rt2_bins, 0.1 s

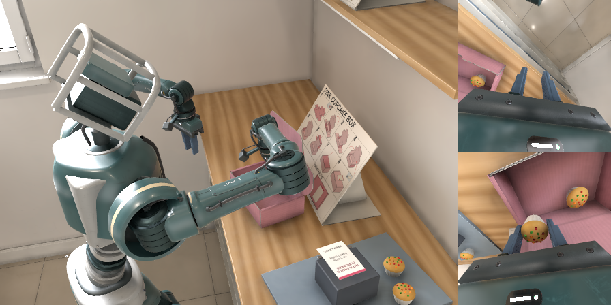R 515 -42 120, 22 -6 -97, 21 98 -1, 48. L 354 240 156, 5 1 -100, -17 99 0, 30. Base. Camera -154 -966 984, 40 74 -55, 86 -51 -7

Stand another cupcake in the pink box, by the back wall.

0 131 133 125 128 127 131 145 128 128 128 128 128 128 185 128 128 128
